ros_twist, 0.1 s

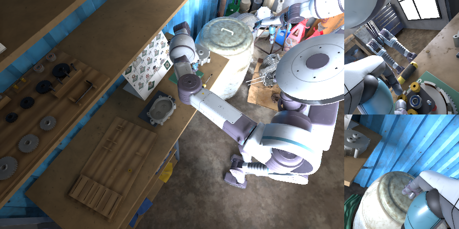R 299 -653 151, -1 0 -100, 94 -35 0, 119, tips 21 -14 152, 30 130 154, 6 130 155. L 646 -252 97, -1 -1 -100, 90 -43 -1, 4, tips 24 -41 133, 27 -74 136, 9 -56 79. Base. Camera 324 556 1185, 23 -37 -90, -89 -44 -5

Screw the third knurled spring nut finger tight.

right_twist: {linear: {x: 0.000, y: 0.000, z: 0.000}, angular: {x: 0.00, y: 0.00, z: 0.00}}
right_gripper: {position: 0.119}
right_thumb: {thumb_x: 0.000, thumb_y: 0.000, thumb_z: 0.000}
right_index: {index_x: 0.000, index_y: 0.000, index_z: 0.000}
right_middle: {middle_x: 0.000, middle_y: 0.000, middle_z: 0.000}
left_twist: {linear: {x: 0.000, y: 0.000, z: 0.000}, angular: {x: 0.00, y: 0.00, z: 0.00}}
left_gripper: {position: 0.005}
left_thumb: {thumb_x: 0.010, thumb_y: 0.010, thumb_z: 0.000}
left_index: {index_x: 0.000, index_y: -0.020, index_z: 0.000}
left_middle: {middle_x: 0.000, middle_y: 0.000, middle_z: 0.000}
cmd_vel: {linear: {x: 0.000, y: 0.000}, angular: {z: 0.00}}
